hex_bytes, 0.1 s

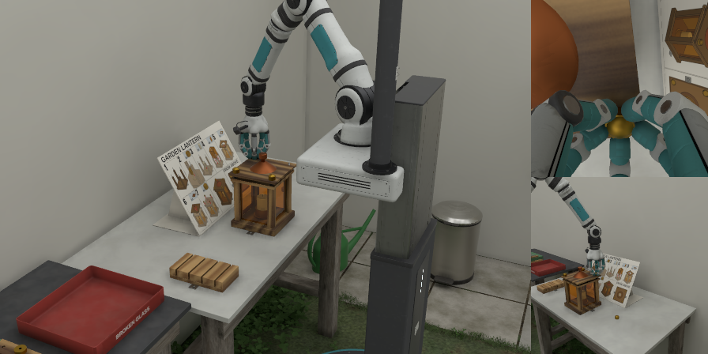R -44 852 2116, 0 100 -1, -1 1 100, 19, tips 0 -17 146, 16 -5 146, 11 14 146, -10 14 146, -16 -6 146. Base. Camera 1073, 0 41 91, 100 1 0

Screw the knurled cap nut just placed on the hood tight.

8008008007F4803A87F99800800800800800800800800800800800800800800800800800800
